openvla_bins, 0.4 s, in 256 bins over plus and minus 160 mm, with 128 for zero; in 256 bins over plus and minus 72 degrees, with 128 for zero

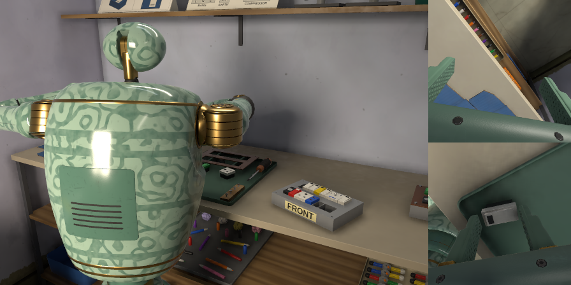R -180 114 1421, 2 95 31, 71 -24 67, 50. L -498 25 1452, 2 95 31, -98 8 -18, 110. Base. Camera 595, -2 -95 -31

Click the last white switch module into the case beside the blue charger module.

128 133 130 128 128 128 117 128 128 128 128 128 128 255 128 128 128
